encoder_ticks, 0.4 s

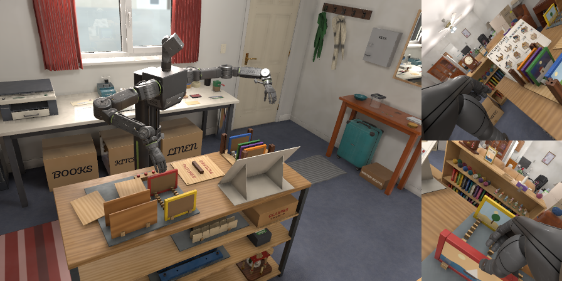R joints 109 104 -121 112 61 -46 49, 423 -500 163, 8 15 -98, 89 -45 1, 21, tips 12 22 105, 18 56 105, 3 56 105, -10 57 102, -23 59 92. L joints 96 59 -91 51 130 -67 -59, 622 424 316, 15 -15 -98, -69 69 -21, 81, tips 13 10 103, 18 -89 104, 3 -90 105, -11 -90 102, -24 -88 86. Torso joints 825. Base. Camera 1238 -1546 1079, -41 77 -48, 86 51 9
3285,3234,674,3321,2738,1528,2611,21,12,22,105,18,56,105,3,56,105,-10,57,102,-23,59,92,3144,2719,1017,2632,3530,1287,1372,81,13,10,103,18,-89,104,3,-90,105,-11,-90,102,-24,-88,86,825,0,0,2048

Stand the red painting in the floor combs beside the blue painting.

3284,3230,672,3323,2733,1528,2619,22,12,22,105,18,57,105,3,56,105,-10,58,102,-23,58,92,3144,2718,1017,2632,3530,1287,1372,81,13,10,103,18,-89,104,3,-90,105,-11,-90,102,-24,-88,86,825,0,0,2048
